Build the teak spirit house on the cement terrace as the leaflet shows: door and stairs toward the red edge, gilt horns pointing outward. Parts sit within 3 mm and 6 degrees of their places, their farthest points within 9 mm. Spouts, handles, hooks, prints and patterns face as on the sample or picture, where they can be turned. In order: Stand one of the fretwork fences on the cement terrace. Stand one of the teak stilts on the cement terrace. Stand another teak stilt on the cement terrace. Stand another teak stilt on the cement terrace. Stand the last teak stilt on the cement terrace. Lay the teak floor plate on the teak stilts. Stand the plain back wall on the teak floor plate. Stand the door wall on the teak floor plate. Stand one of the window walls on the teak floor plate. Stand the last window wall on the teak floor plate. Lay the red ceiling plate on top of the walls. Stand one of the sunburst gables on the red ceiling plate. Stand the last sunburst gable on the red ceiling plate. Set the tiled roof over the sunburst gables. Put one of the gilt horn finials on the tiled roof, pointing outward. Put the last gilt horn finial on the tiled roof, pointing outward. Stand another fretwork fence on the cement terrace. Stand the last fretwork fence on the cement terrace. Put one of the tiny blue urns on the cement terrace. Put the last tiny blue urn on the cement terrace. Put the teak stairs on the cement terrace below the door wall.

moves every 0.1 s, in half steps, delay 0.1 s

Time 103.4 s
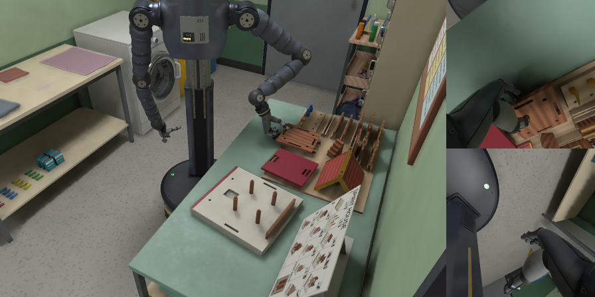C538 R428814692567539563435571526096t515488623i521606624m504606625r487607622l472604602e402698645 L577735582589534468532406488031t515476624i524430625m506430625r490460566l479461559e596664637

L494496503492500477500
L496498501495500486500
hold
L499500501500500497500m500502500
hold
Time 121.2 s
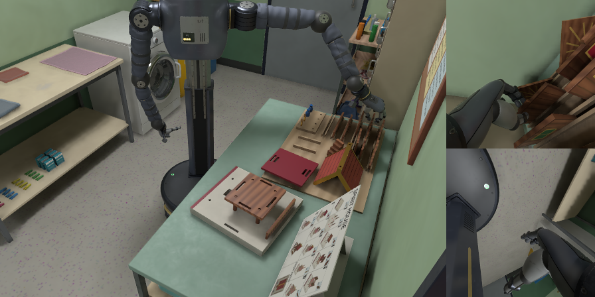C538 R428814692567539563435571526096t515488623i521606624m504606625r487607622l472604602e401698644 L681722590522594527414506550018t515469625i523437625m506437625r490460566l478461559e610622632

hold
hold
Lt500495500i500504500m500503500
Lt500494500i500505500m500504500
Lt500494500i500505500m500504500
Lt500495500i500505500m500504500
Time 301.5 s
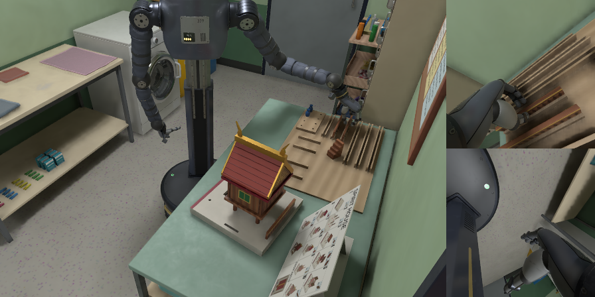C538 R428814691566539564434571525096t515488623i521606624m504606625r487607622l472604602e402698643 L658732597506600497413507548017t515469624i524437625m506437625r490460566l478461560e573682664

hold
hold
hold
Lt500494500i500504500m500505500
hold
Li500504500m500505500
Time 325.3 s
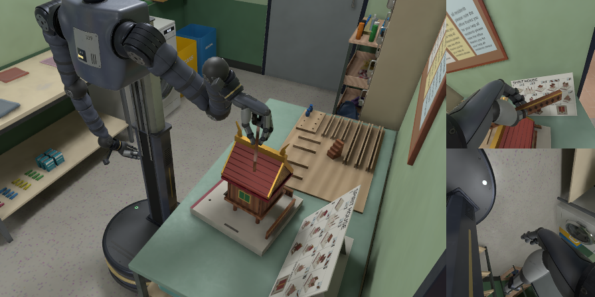C538 R392797613591539513462571559096t515488623i521606624m504606625r487607622l472604602e342681589 L524642442507593464401512512003t515462625i523444625m506444625r490457556l478458551e497661516

B561500500
B557500500
B552500500
B547500500
B542500500
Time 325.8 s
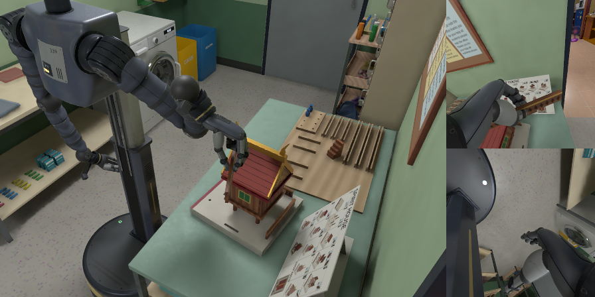C538 R372797583591539513462571559096t515488623i521606624m504606625r487607622l472604602e324681563 L504642413507593464402512512003t515462625i523444625m506444625r490457556l478458551e479661489

B536500500
B531500500
B525500500
B518500500
B511500500
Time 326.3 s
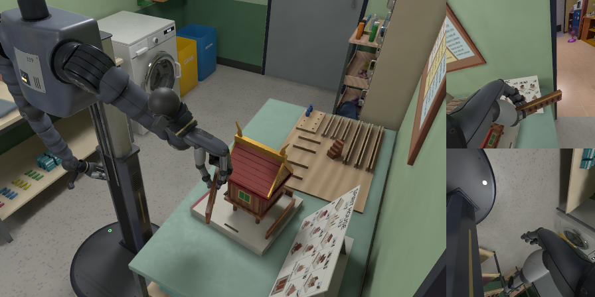C538 R362797569591539513462571559096t515488623i521606624m504606625r487607622l472604602e313681547 L494642398507593464402513512003t515462625i523444625m506444625r490457556l478458551e468661473

B505500500
B501500509
B500500524
L502498502 B500500539
R498500500 L502500500 B500500542
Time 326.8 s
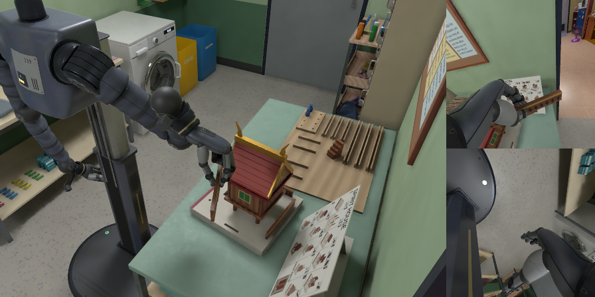C538 R359797567591539516460571558096t515488623i521606624m504606625r487607622l472604602e310681543 L496642401508593464401512509003t515462625i523444625m506444625r490457556l478458551e467661474

L500500500 B500500531
hold
L496498499
R500500500
hold
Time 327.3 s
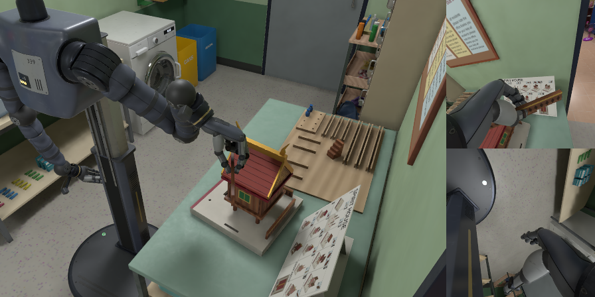C538 R354797566589539524455571554096t515488623i521606624m504606625r487607622l472604602e307681537 L505641412511593465401512500003t515462625i523444625m506444625r490457556l478458551e470661482

hold
hold
Lt500488496i500506498
hold
hold
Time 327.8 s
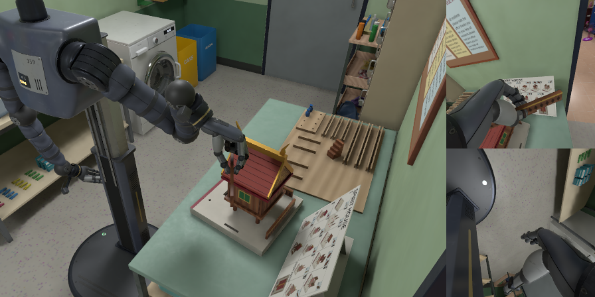C538 R354797566589539523455571554096t515488623i521606624m504606625r487607622l472604602e307681537 L505641412511593465401512500003t515462625i524444625m506444625r490457556l478458551e470661482

L499510504500496500500
L501526511500492500500
L501550521500484500500
L499570529500478500500
L499584535500472500500e440530548
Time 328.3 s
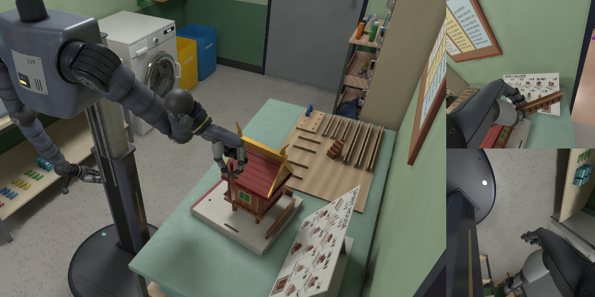C538 R354797566589539523455571554096t515488623i521606624m504606625r487607622l472604602e307681537 L506650415514593466401512492003t515462625i524444625m506444625r490457556l478458551e466664485

L499590535500470500500e437526547
L501592536500470500500e435526540
L501592536500470500500e435524532
L501592536500472500500e436522523
L502592534500472500500e438518516
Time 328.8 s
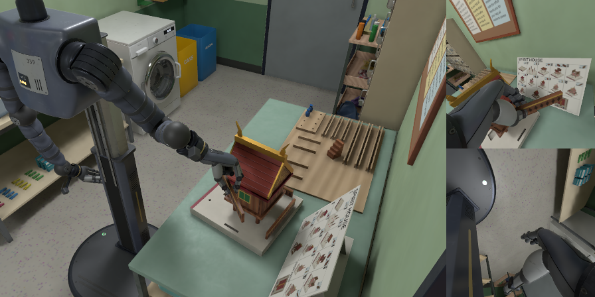C538 R354797566589539523455571554096t515488623i521606624m504606625r487607622l472604602e307681537 L506675425523593471407512465003t515462625i524444625m506444625r490457556l478458551e449671497

L502592534500470500500e444516509
L502592534500468500500e449516502
L502594534502470501500t502488497i498506498m499507497e469508505
L502594532500470500500e489500509
L503592535500470500500e505494510
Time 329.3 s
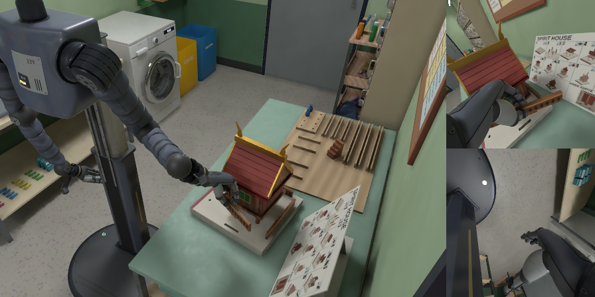C538 R354797566589539523455571554096t515488623i521606624m504606625r487607622l472604602e307681537 L507701435530593479421512440003t515463625i524444625m506444625r490457556l478458551e435675499

L505590535500470500500e499500497
L505586531500470500500e487510483
L502578526500474500500e483514475
L500556519500482500500e489510482
L500534513500488500500t501487495m500505497
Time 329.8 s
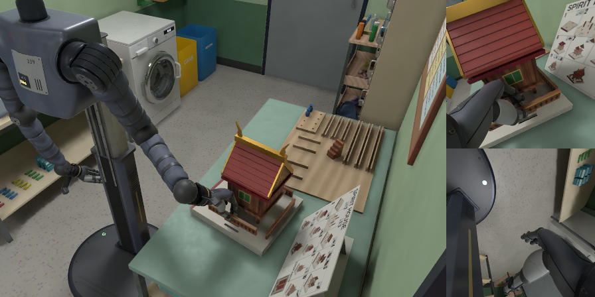C538 R354797566589539523455571554096t515488623i521606624m504606625r487607622l472604602e307681537 L508724443534593488439512421003t515463625i523444625m506445625r490457556l478458551e432676498

L502514507
L501502503
hold
hold
L500500500497502503500e506496508
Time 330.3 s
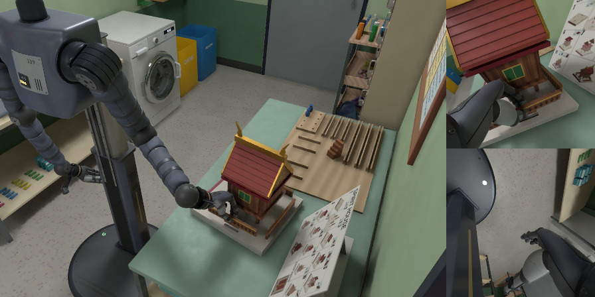C538 R354797566589539523455571554096t515488623i521606624m504606625r487607622l472604602e307682537 L508727445535593489442512419003t515463625i523444625m506444625r490457556l478458551e432677496

L500502500494504504500e511490518
L501504503490508505500e512486527
L501508503489508507500
L499512502492506506500e505492516
L498516499e504496508
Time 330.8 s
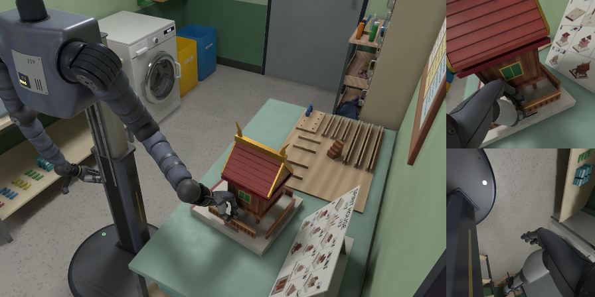C538 R354797566589539523455571554096t515488623i521606624m504606625r487607622l472604602e307681537 L508728445530594481438503422003t515463625i523444625m506444625r490457556l478458551e434675501

L500518500
L500518500
L500516500
L497518501
hold
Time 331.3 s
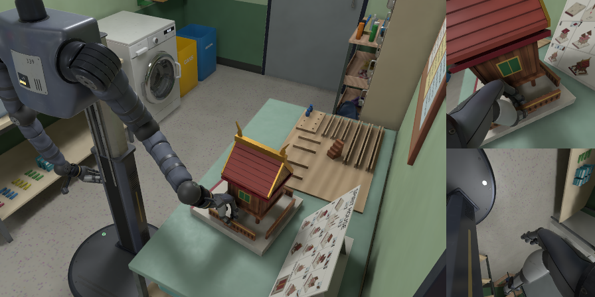C538 R354797566589539523455571554096t515488623i521606624m504606625r487607622l472604602e307681537 L508732445530593479437503422003t516462624i523444625m506444624r490457556l478458551e434674501

hold
Lt499488496m500505498
hold
Lt499485495i499508497m500506498
Lt500475490i498513495m499511495r500501501l501500501
L500512500t501469486i497516493m499513493
L500516500
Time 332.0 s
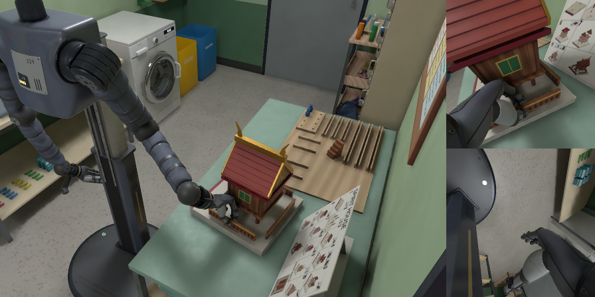C538 R354797566589539523455571554096t515488623i521606624m504606625r487607622l472604602e307681537 L508732445530593479437503422002t516462624i524444625m507444624r490457556l478458551e434675501

L500520500r500499499
L500526500m497513494l500500499
L498530499
L497534501t503469485i496514494
L497534501
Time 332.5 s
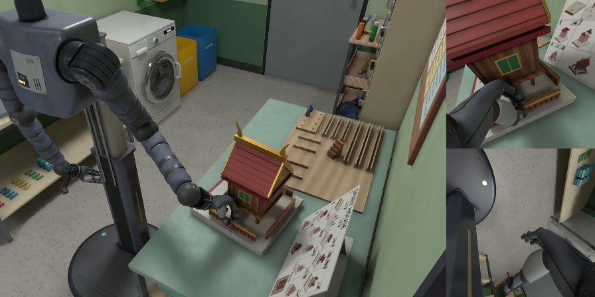C538 R354797566589538523455571554096t515488623i521606624m504606625r487607622l472604602e307681537 L508733444531593479437503422002t516461624i524444625m506445624r490457556l478458551e434675500

L497532501
L497526501
L498518499
L498514499
L497512501
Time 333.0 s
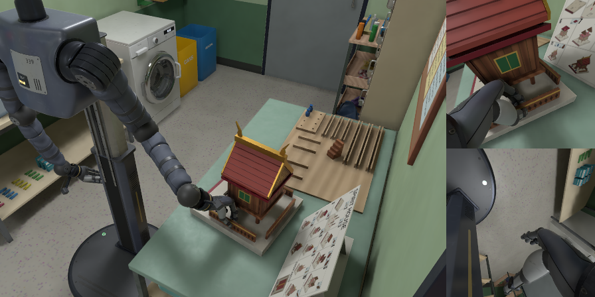C538 R354797566589538523455571554096t515488623i521606624m504606625r487607622l472604602e307682537 L508734444530593479437503422001t516460624i522443625m505444625r490457556l478458551e433675500

hold
hold
L498510499510494495500t501484494i499508497m500508497
L497506497516490488500t499500500i500501500m500501500
L497504497517492487500t500502500i500499500m500499500
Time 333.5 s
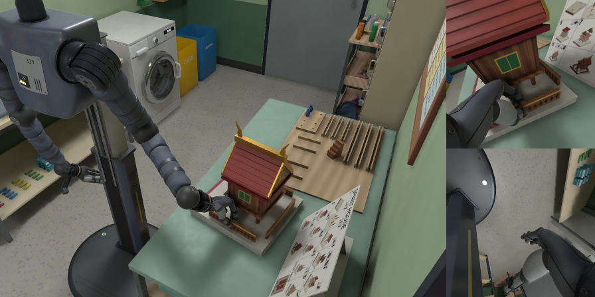C538 R354797566589539523455571554096t515488623i521606624m504606625r487607622l472604602e307682537 L508734444533593484439508421002t516460624i522443626m505443625r490457556l478458551e433676499

L499500497514494488500t500503500i500498500m500498500e506504481
L499484497509496492500t500503499i499497499m500497499
L501466496t500508500i500492500m500492500r500501502l500501501
L505446485t500516500i500485500m500484500r500504504l501502505
L509430467500502500500t499515500i501487500m500487500r500501505l500501504
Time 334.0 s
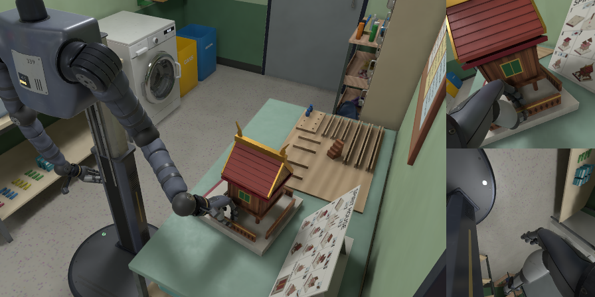C538 R354797566589539523455571554096t515488623i521606624m504606625r487607622l472604602e308681537 L508731444540591493443519420012t516465624i522438625m505439625r490457556l478459551e434677495

L514434458504512501500t499510500i501492500m501492500r500501503l501502504
L516444457508524502500r500499504l500501504e540488500
L518438457509532505500l501501504e548482509
L519424460509536505500r500499503l500499503e549478512
L517420466507536504500r500500502l500500502e548474515
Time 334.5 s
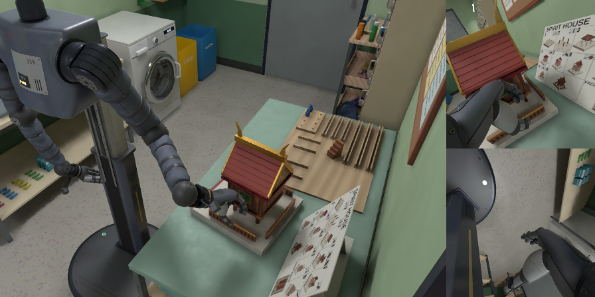C538 R354797566589539523455571554096t515488623i521606624m504606625r487607622l472604602e307681537 L512711432537593491428521434040t515480624i523425626m506426625r490459563l479461558e442674494

L514426469507536504500l500500501e547472517
L513432473510536503500e545470517
L514436475510536503500r500501501e545468517
L515436473509536505500e546466515
L513434473507536504500e547464511
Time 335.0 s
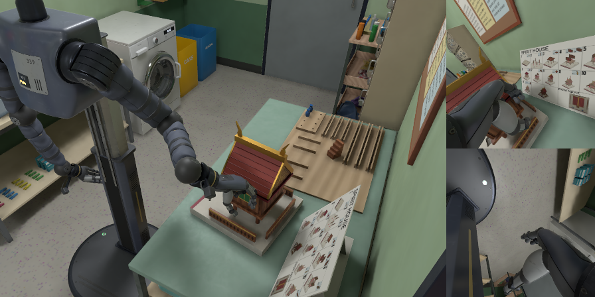C538 R354797566589539523455571554096t515488623i521606624m504606625r487607622l472604602e308681537 L516691424529595487410523464040t515480624i523425626m506426625r490459565l478461560e455667498

L513430473507536504500
L514428471510536503500
L516424470510536503500
L517422468509536505500e551454493
L517418468509536505500e552450489
